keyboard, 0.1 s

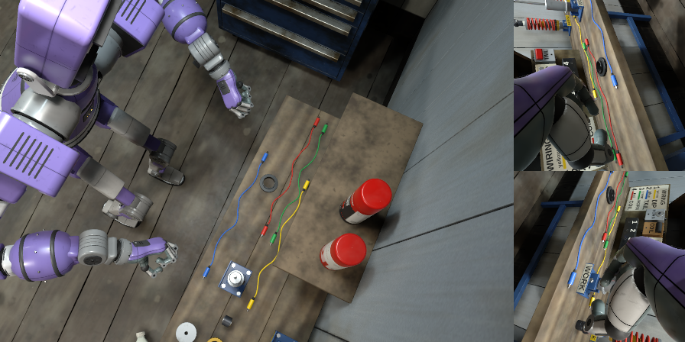R -202 1209 69, 45 67 -60, 75 9 66, 11, tips 17 28 106, 18 65 107, 6 44 74, -10 40 66. L 23 1209 567, 74 67 6, 0 -9 100, 12, tips 17 -28 106, 17 -66 108, 7 -43 75, -10 -40 66. Base. Camera 1320, 3 96 28, 100 -3 0

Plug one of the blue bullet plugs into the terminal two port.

R> z2 B 16 12 -0.3
